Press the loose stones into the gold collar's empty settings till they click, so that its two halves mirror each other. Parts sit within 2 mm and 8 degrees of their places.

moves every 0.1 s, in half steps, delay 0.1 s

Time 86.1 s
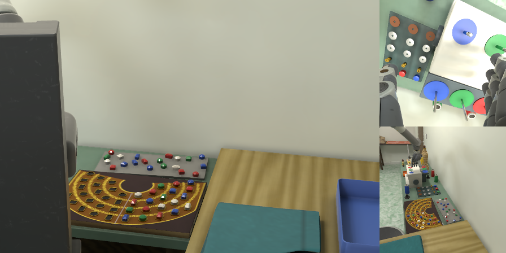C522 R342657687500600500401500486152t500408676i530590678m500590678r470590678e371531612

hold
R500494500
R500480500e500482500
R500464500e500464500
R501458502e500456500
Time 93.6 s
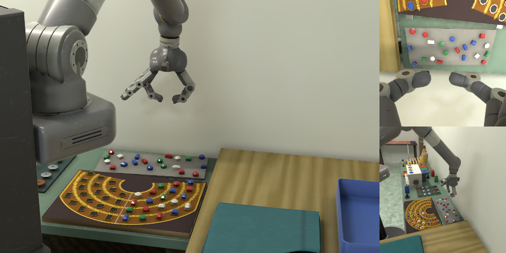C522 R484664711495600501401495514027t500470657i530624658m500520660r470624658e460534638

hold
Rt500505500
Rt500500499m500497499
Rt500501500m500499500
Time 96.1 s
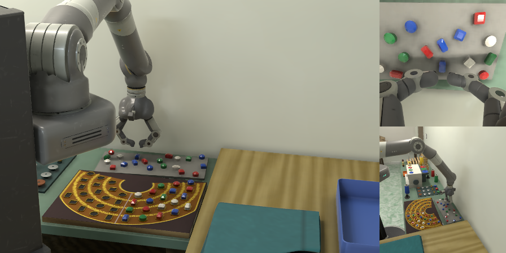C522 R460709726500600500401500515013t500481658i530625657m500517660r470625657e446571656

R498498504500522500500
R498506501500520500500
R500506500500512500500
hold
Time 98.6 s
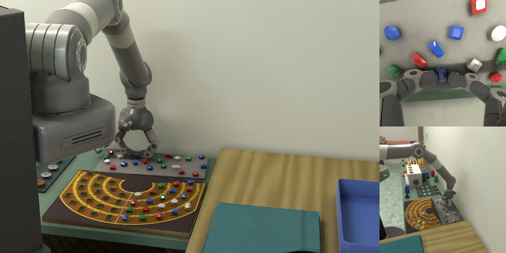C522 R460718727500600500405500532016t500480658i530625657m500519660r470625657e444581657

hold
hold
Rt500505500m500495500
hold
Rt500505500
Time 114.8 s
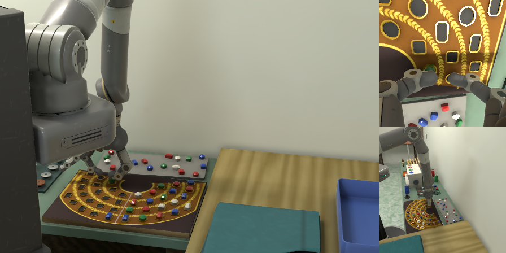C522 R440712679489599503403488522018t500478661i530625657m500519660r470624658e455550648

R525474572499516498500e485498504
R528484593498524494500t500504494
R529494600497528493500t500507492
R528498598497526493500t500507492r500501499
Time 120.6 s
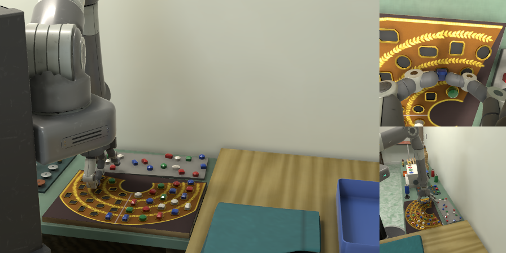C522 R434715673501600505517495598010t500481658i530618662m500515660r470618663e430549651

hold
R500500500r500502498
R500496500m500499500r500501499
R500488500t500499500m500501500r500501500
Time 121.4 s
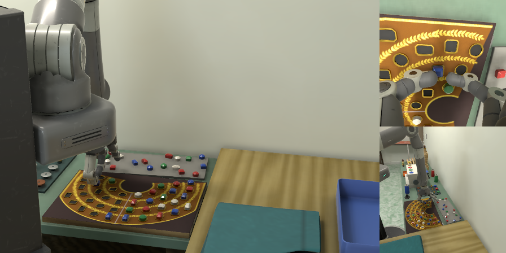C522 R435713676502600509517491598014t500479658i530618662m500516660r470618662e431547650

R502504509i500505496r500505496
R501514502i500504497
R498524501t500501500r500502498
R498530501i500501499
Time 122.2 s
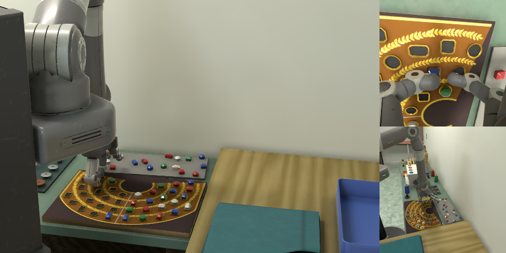C522 R435715676501599511517489598011t500484650i530621661m500518660r470622660e435550651

Rt500493513i500503497
R500526513t500490513m500502500r500504496
R500510513t500488514i500503497
R503492513t500487514i500503497
R518478519t500487512i500503497m500501500
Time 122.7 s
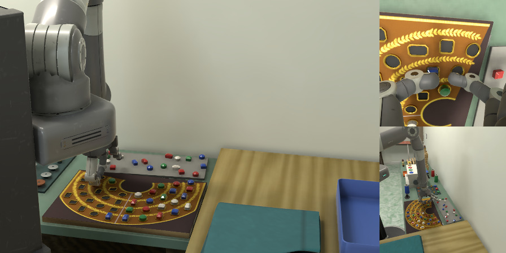C522 R435714677502599511516489598014t500481654i530620662m500519660r470621660e434549651

R537470530502498499500t500490509i500503497
R560474546500496500500t500495503i500506495
R576484562496492501500t500505495r500505496
R584494566493490501500t500507492r500503497
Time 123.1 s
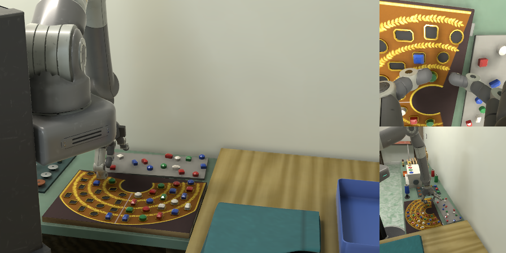C522 R445708686501599511514489598027t500469666i530620661m500520660r470621660e436546650

R582496567494490499500t500507493i500503497r500503497e516530513
R581498566496492501500r500501499e520538515
R579500563496492501500i500501499e527542514
R564506551i500503497
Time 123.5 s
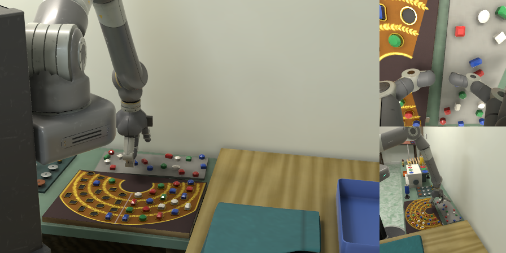C522 R464708700500600506507494600020t500477658i530622660m500520660r470625657e441554653

R546508538500498500500i500504496
R525506518
hold
Ri500504496
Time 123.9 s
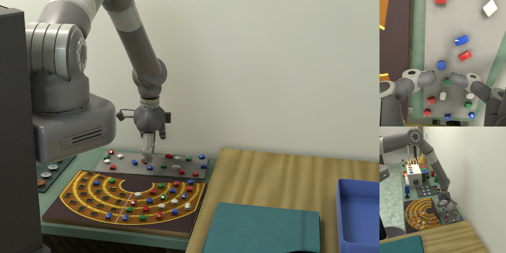C522 R472709706500600505505495600019t500477658i530622659m500520660r470625657e445559654

Ri500503497
hold
hold
R500510500
R498522501
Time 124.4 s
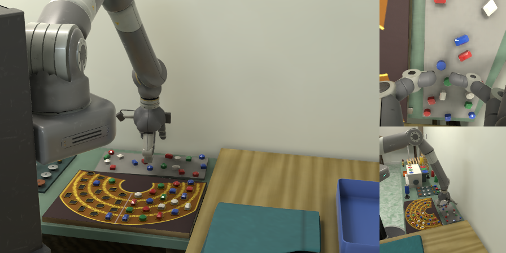C522 R472709706500600506505494600019t500477658i530621660m500520660r470625657e444559654

R500530500
R500528500i500503497
R500524500
R500518500
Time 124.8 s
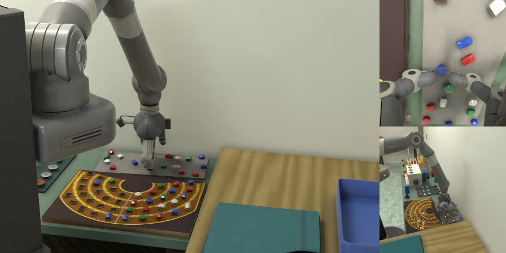C522 R472715706500600505505495600019t500477658i530621660m500520660r470625657e445563655

R502514499i500503497
R500508500
hold
Ri500503497
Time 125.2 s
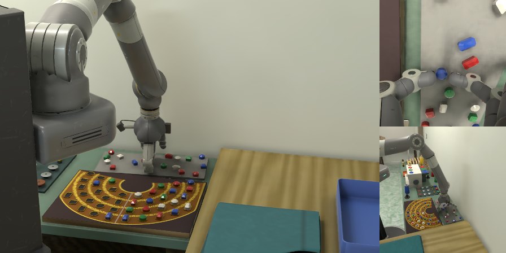C522 R472718706500600505505495600019t500477658i530619662m500520660r470625657e446566655

R500500500
Ri500503497
Rt500504500i500507494m500496500
Rt500505500m500495500
hold
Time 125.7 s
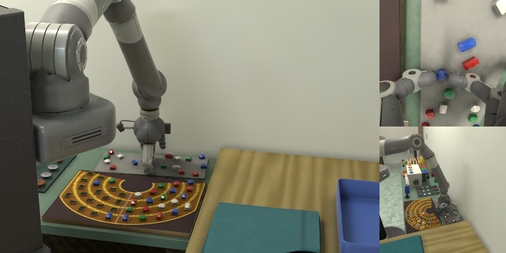C522 R472718706500600506505494600014t500480658i530622660m500517660r470625657e446566655

Rt500504500m500495500
Rt500500499i500500499m500498499r500499501
Ri500498501r500497503
Ri500498502r500496504
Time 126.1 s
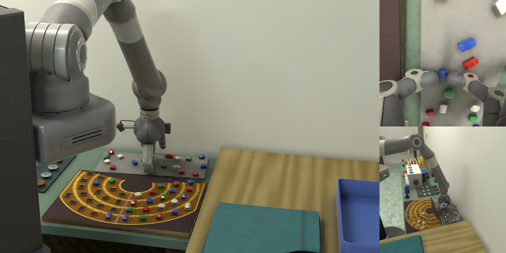C522 R472718706500600506505494600012t500481658i530623658m500516661r470625657e446566655

R500498500i500496503m500499499
R499492498
R492476496
R481464492i500499501
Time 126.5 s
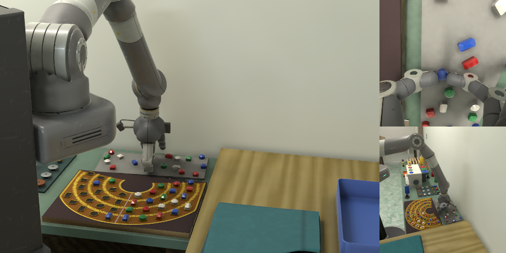C522 R471716706500600506505494600013t500480658i530619661m500516660r470621660e445564655

R453466484i500499501
R429474475499500498500m500498499
R415480471
R412484468
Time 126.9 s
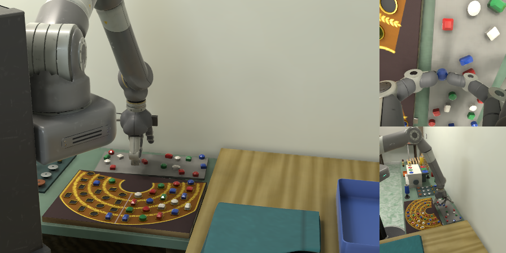C522 R460710703500600506505494600013t500480658i530618662m500516660r470621660e439557654

R412486468
R414486469
R414490469
R419494470e439484485
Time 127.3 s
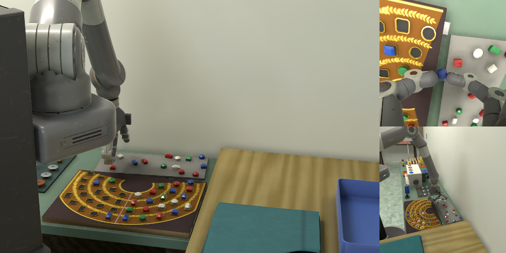C522 R441707696501600506505494600013t500480658i530618662m500516660r470621660e427550651

R434498476
R452500482
R477502490
R495502497
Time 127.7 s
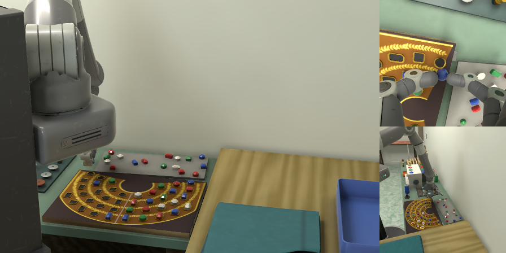C522 R427706691501600505505495600013t500480658i530618662m500516660r470621660e416547649

hold
hold
R499516498
R499534498
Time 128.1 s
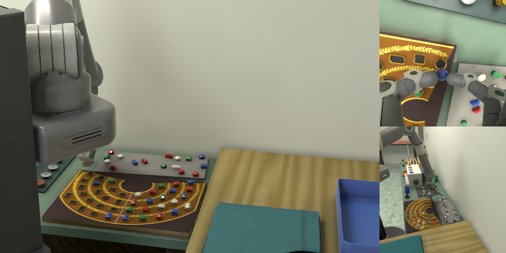C522 R427707691501600505505495600013t500480658i530618662m500516660r470621660e415547649

R500536500
R500528500
R500520500
R500516497
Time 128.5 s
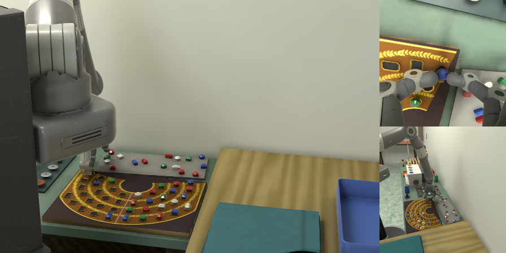C522 R427715691501600505505495600013t500480658i530618662m500516660r470621660e416554651

R500508500
hold
hold
R500498500m500499500
R500496500t500500501m500499500
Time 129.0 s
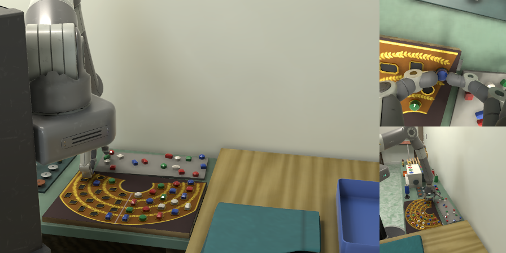C522 R427715691501600505505495600013t500480658i530618662m500516660r470621660e417555652

R500488500t500498500m500502500
R500482503501500502500
R502484519508500501500i500502499m500503500r500501499
R504492530514500499500i500504497r500502498
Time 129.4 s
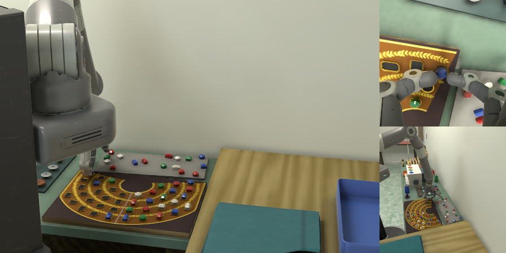C522 R427713692500600507505493600015t500479658i530618662m500517660r470621660e418552651

R502500524512500498500i500505496r500503497
R499506511
R500514503r500502498
R500522500i500502498
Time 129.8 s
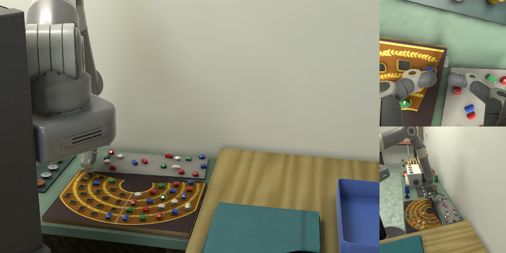C522 R427713696501599513505487599017t500478657i530623659m500519660r470623658e419553651

R500530500r500501499
R501536502t500498504i500501499
R501532504
R501530507t500495509
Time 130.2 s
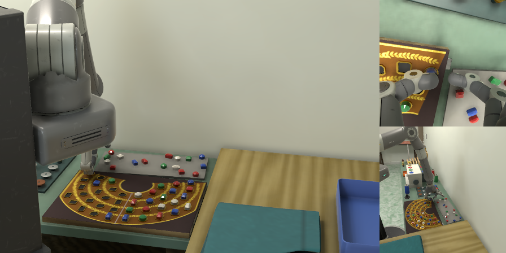C522 R427715696501599512505488599014t500482651i530624657m500519660r470624657e419555652

Rt500494510
Rt500494511
R501526507t500492512m500501500
R501510507t500491513
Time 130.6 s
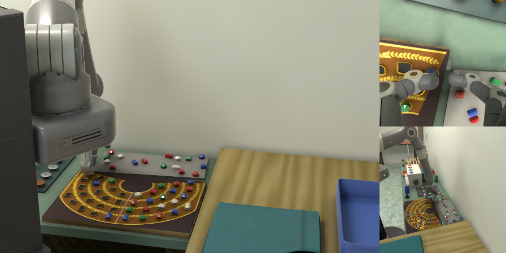C522 R427715696501599511505489599014t500482651i530625657m500519660r470624657e419555652

R505492506t500490513
R522480508503498500500t500490511m500501500
R547472511503492500500
R576474518500478500500t500496502
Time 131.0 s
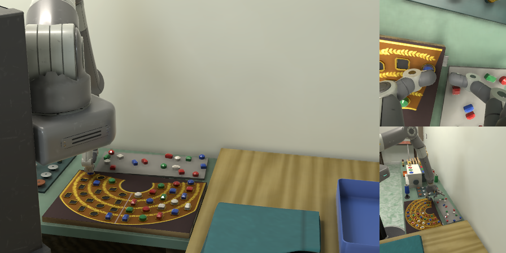C522 R429712697501599512504488599021t500475663i530625657m500520660r470624657e420552651

R594484524497464500500t500503495
R601494527496458501500t500505493e587510507
R601496527496456501500t500505494e581518504
R599496528496456498500e578522501
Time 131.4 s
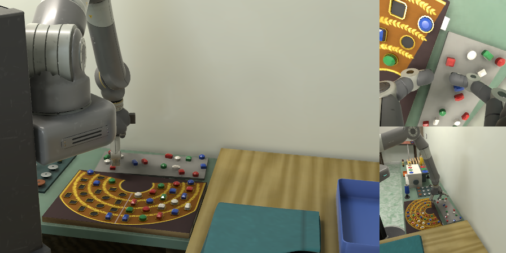C522 R448708702498599510481490598022t500474661i530625657m500520660r470624657e437551652

R599498528496456498500e574526500
R601502527496458498500e568532499
R594504524496464498500e564534497
R575506520499476498500e550532498
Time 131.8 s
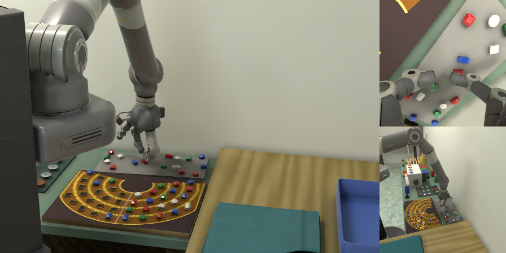C522 R470708707496600506449493586020t500477658i530625657m500520660r470624657e453557651

R557506516e533526499
R529506507502498499500e517514499
hold
R500500500
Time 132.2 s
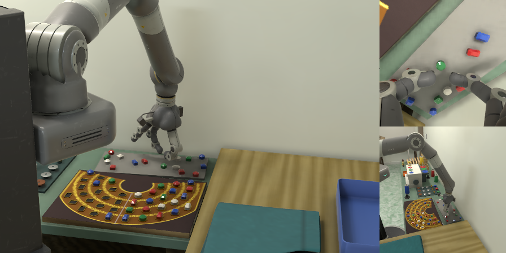C522 R483709710496600504439494579020t500477658i530625657m500520660r470624657e461562651

hold
hold
hold
R500510500
R500522500
